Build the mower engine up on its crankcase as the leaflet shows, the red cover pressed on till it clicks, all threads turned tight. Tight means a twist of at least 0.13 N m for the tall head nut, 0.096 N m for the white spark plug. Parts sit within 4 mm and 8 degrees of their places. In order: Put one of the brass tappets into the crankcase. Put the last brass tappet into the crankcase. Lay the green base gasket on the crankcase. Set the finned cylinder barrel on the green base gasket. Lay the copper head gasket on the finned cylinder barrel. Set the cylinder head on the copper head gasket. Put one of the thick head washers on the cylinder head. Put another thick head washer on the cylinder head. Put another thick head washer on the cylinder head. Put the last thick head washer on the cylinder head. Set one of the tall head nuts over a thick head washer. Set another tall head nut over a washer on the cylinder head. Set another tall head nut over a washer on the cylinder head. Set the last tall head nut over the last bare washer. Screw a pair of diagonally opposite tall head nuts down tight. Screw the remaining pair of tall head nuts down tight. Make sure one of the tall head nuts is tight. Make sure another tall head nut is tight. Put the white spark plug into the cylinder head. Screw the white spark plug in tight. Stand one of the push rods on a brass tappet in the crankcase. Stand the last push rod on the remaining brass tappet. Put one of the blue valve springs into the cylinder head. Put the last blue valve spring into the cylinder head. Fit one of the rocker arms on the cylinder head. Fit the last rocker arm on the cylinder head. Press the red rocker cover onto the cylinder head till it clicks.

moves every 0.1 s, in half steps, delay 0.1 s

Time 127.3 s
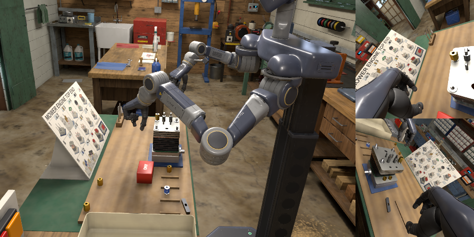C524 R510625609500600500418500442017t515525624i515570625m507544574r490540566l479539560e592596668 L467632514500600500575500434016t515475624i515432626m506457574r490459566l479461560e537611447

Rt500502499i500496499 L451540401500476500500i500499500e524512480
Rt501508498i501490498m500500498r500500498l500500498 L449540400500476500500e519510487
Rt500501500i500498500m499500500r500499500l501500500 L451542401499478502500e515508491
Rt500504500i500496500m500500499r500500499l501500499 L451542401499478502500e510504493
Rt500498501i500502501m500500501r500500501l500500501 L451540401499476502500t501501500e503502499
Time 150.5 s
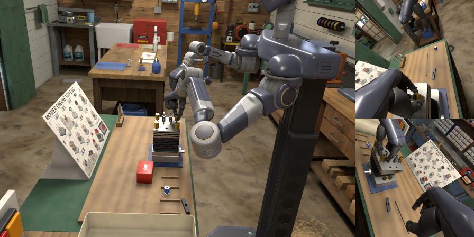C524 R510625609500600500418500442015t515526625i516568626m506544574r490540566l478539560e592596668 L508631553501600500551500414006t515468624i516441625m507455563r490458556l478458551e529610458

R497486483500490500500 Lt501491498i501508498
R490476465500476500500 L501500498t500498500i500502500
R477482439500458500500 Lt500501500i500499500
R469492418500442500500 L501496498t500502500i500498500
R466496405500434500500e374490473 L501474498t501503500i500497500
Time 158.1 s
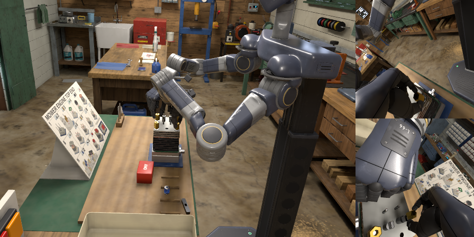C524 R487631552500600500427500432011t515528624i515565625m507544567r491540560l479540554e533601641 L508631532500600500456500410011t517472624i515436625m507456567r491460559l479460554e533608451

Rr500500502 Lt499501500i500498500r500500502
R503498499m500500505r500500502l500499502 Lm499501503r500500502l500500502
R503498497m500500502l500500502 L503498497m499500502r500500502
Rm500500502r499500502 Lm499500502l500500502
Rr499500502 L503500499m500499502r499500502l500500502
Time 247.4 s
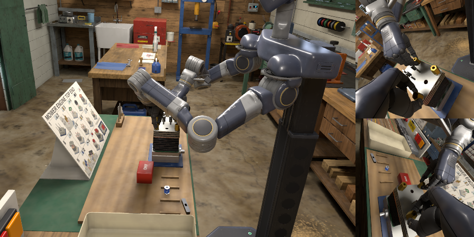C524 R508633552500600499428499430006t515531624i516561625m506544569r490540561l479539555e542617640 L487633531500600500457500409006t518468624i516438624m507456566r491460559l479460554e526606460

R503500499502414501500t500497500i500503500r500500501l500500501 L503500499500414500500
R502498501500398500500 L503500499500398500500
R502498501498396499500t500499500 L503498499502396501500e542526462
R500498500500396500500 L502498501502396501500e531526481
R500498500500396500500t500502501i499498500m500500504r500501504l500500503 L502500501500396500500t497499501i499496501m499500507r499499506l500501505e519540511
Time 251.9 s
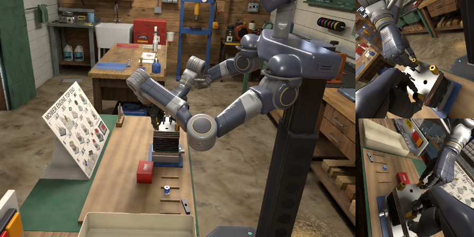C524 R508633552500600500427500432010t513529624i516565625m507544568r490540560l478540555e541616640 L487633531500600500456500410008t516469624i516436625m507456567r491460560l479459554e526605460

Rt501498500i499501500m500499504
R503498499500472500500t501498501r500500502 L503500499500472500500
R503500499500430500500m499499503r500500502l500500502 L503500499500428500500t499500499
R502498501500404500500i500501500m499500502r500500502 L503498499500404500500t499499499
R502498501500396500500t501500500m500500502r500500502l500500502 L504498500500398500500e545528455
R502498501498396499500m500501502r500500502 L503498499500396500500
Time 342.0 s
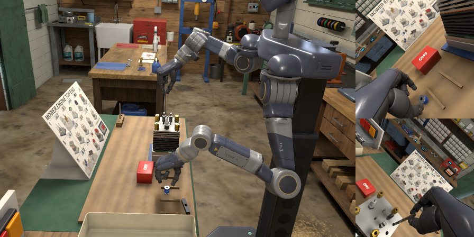C524 R494607559495600498404495473000t515536624i516554626m506545563r490542556l478541551e534564646 L500665479500600500597500475019t514476624i515428625m506456574r490460566l479461560e595644455

hold
hold
hold
hold
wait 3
R503500503
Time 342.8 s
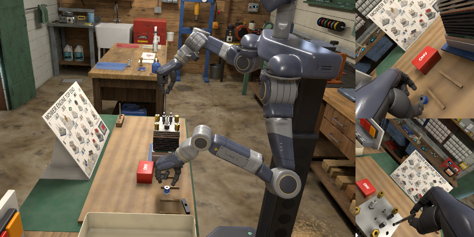C524 R494607559495600498404495473000t515536624i516554626m506545563r490542556l478541551e534564646 L500665479500600500597500475019t514476624i515428625m506456574r490460566l479461560e595644455

hold
hold
R502498501
hold
hold
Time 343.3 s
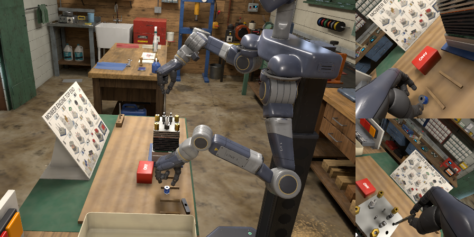C524 R494607560495600498404495473000t515536624i516554626m506545563r490542556l478541551e535564646 L500665479500600500597500475019t514476624i515428625m506456574r490460566l479461560e595644455

R503504499502500501500
R503508499
R503510499501498503500
R503510499
R503510499
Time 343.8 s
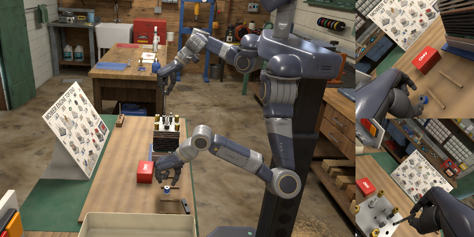C524 R494609560494600499404494472000t515536624i516554626m506545563r490542556l478541551e534565646 L500665479500600501597500475019t514476624i515428625m506456574r490460566l479461560e595644455

R503510499
R503510499
R503510499t503511496r500501499l500501500
R502510501e500500500
R502510501e500500500
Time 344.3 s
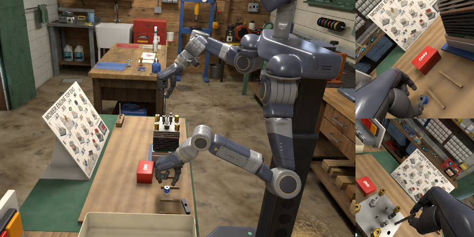C524 R494612559494600499404494472000t516536624i516554626m506545563r490543556l478542551e534566646 L500665479500600500597500475019t514476624i515428625m506456574r490460566l479461560e595644455

R502508501e500502500
hold
hold
hold
R502516501
R502536501
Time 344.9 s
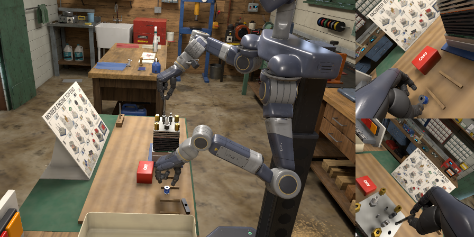C524 R494614559493600499404493473000t516536624i516554626m506545563r490543556l478542551e534567646 L500665479500600501597500475019t514476624i515428625m506456574r490460566l479461560e595644455

R504546500
R503548499
R502548501e497522501
R502548501e496520498 Le500496496
R503542499
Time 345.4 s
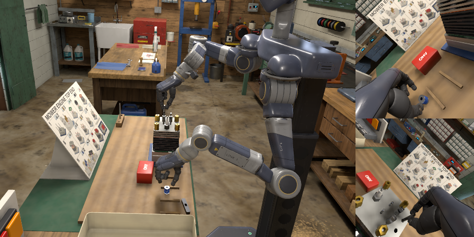C524 R494627559494600499404494472000t516536624i516554626m506545563r490543556l478542551e533574646 L500665479500600500597500475019t514476624i515428625m506456574r490460566l479461560e595644455

R502532501
R502516501
R502504501t501508498i502490497
Rt500503499i500497499
R504496502t500499500i500501500
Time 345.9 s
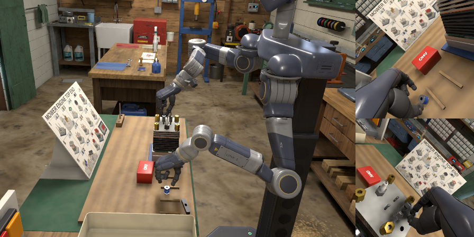C524 R494633559494600499404494472000t516536624i517554626m506545563r490543556l478542551e532577646 L500665479500600500597500475019t514476624i515428625m506456574r490460566l479461560e595644454

Rt500498500i499502500
R502494501t500497500i499503500
R502470501t500496500i499504500
R498448504t500497500i499506500m500500502r500499502l500499501
R477454527t500499500m500499505r500498506l501498505e520470518
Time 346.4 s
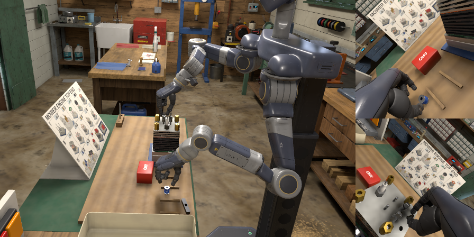C524 R494629559494600499404493472005t515531624i516558626m507545563r490543556l478542551e533574646 L500665479500600500597500475019t514476624i515428625m506456574r490460566l479461560e595644454

R451474555i500504499m500499503r500499504l500499503
R432496577501500498500m500499506l501499505
R420512589t500499500m500500505r500498503l501499504
R413518594499500497500m500500505r500498504e535518529
R413518594499500497500i499501500l500500502e525514518
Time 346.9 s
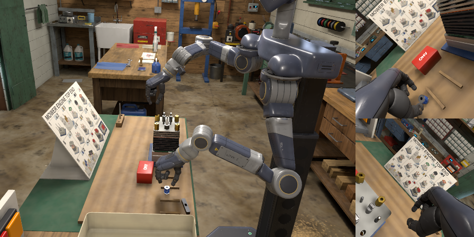C524 R474626580496600499404496472008t515530624i516563625m507543572r490539563l479539558e544575656 L500665480500600501597500475019t514476624i515428625m506456574r490460566l479461560e595643455

R416518593501500498500m500500502r500500502l500500501e515516511
R416518592t500499500i500501500e501520503
R414518593501500498500i500501500r500501501
R414520593t500498500i500502500r500501501
R415518591i500501500
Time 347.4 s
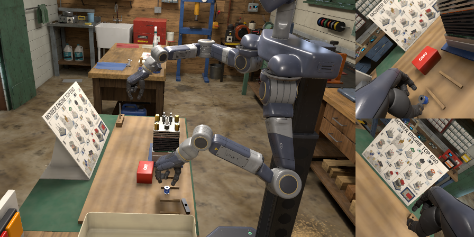C524 R453631604499600499404498472009t515529624i515565625m507543574r490540565l478539559e543581655 L500665479500600500597500475019t514476624i515428625m506456574r490460566l479461560e595644454

R418518588503500499500i500501500
R433522575t500499500e461518465
R451526555e468516468
R473532530e481520478
R494536508e490518489
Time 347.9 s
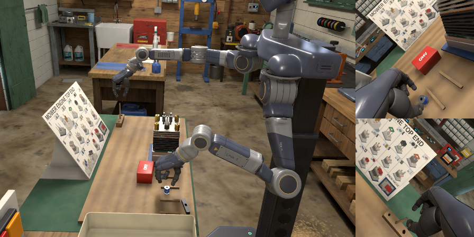C524 R434638624500600500404500472012t515528624i515566625m507543574r490540566l478539559e535587648 L500665480500600500597500475019t514476624i515428625m506456574r490460566l479461560e595644454

R502522501e498514495
R503506499500500500500e498508495
Re495500496
hold
hold
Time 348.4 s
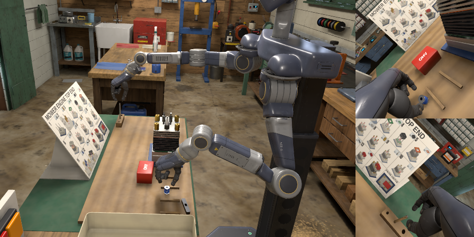C524 R434643625500600500404500472012t515528624i515566625m507543574r490540566l478539559e535589647 L500665480500600500597500475019t514476624i515428625m506456574r490460566l479461560e595644454

hold
hold
R503498497
R503496497
hold
hold
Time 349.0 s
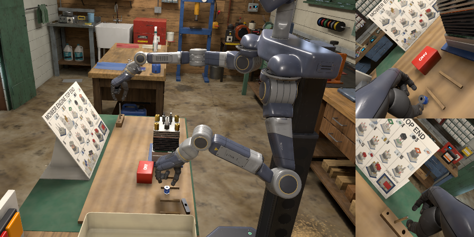C524 R434642625500600500404500472012t515528624i515566625m507543574r490540566l478539559e535588648 L500665480500600500597500475019t514476624i515428625m506456574r490460566l479461560e595644454

hold
R503514499
R503530497
R503532497500502500500
R503528497t500504500i500497500
R503518499i500496500
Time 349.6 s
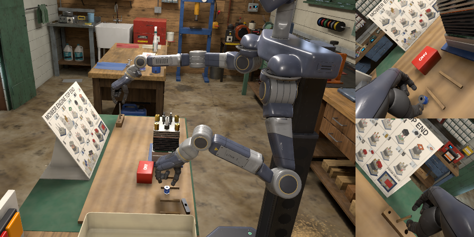C524 R434649624500600500404500473011t515529624i515565625m507543574r490540566l478539559e535592647 L500665480500600500597500475019t514476624i515428625m506456574r490460566l479461560e595644454

R503506499t500504500i500496500
Rt500504500i500496500
Ri501496500
Rt500504500i501496500
Rt499504500i500496500
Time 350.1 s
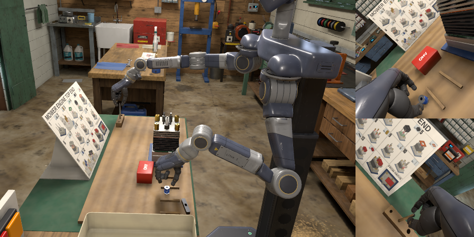C524 R434650624500600500404500473002t515534624i516559625m507543574r490540566l478539559e535593647 L500665480500600500597500475019t514476624i515428625m506456574r490460566l479461560e595644454

Rt500504500i500496500
Rt500504500i500495500
Rt501503499i501496499
R503494499t501507497i501493497m500500497r500500498l501500498
R503472499t501510496i502491496r500500497
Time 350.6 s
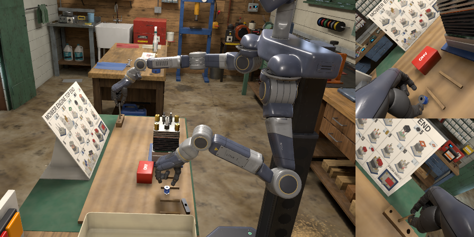C524 R434650624500600500404500473000t515537624i516556626m507543573r490540565l479539559e535593647 L500665480500600500597500475019t514476624i515428625m506456574r490460566l479461560e595644454

R503444499m500500497r500500497l501500497
R509424495t501511497i502490497m500500497r500500497e502460510
R517420486m500500497r500500497l500500498e505454513
R544432461i501489496m500500497r500500497l500500498e521458525
R572448434499500502500m500500497r500500497l500501498e536462536
